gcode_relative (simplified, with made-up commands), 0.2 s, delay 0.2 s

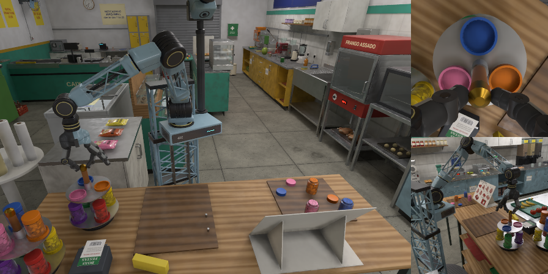R 324 -581 311, 0 0 -100, -7 100 0, 22, tips 0 -24 175, 30 99 175, 0 22 178, -30 99 175. Base. Camera 1375 -521 899, -79 42 -45, 47 88 0

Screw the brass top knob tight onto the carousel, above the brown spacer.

G91 G1 X0.5 Y0.4 Z-0.2 A0.0 B0.0 C8.5 S25.0
M100 (thumb) 0.0 -1.2 0.4
